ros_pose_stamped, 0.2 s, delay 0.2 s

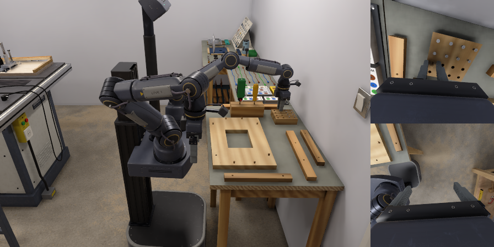R 206 -484 272, 0 0 -100, 0 -100 0, 110. L 651 281 52, 0 1 -100, 20 -98 -1, 20. Base. Camera 260 -1264 810, -9 86 -49, 100 10 -2
right_pose: {position: {x: 0.2058, y: -0.4839, z: 0.2718}, orientation: {x: 1.000, y: 0.000, z: -0.001, w: 0.000}}
right_gripper: {position: 0.1100}
left_pose: {position: {x: 0.6512, y: 0.2809, z: 0.0524}, orientation: {x: -0.995, y: -0.099, z: 0.000, w: 0.004}}
left_gripper: {position: 0.0203}
base: {forward: 0.0000, left: 0.0000, turn_left: 0.000}

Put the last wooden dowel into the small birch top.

right_pose: {position: {x: 0.2059, y: -0.4838, z: 0.2718}, orientation: {x: 1.000, y: 0.000, z: -0.001, w: 0.000}}
left_pose: {position: {x: 0.6513, y: 0.2814, z: 0.0525}, orientation: {x: -0.995, y: -0.098, z: 0.000, w: 0.004}}
left_gripper: {position: 0.0003}
